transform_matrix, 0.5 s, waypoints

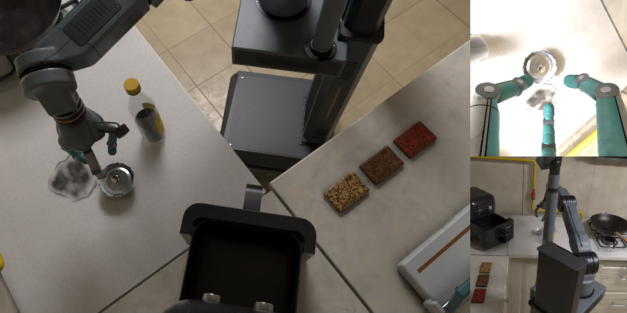R 406 604 154, -9 21 -97, 51 85 13, 49, tips 0 -33 147, 28 16 146, -28 16 147. Camera 59 868 954, 6 -37 -93, -99 -15 -1
matrix: -0.854 0.513 -0.093 0.406 0.486 0.848 0.211 0.604 0.186 0.135 -0.973 0.154; gripper: 0.049; thumb: 0.000 -0.033 0.147; index: 0.028 0.016 0.146; middle: -0.028 0.016 0.147

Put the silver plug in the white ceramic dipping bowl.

matrix: -0.854 0.512 -0.094 0.406 0.486 0.849 0.209 0.604 0.187 0.133 -0.973 0.156; gripper: 0.050; index: 0.028 0.017 0.147; middle: -0.029 0.017 0.147
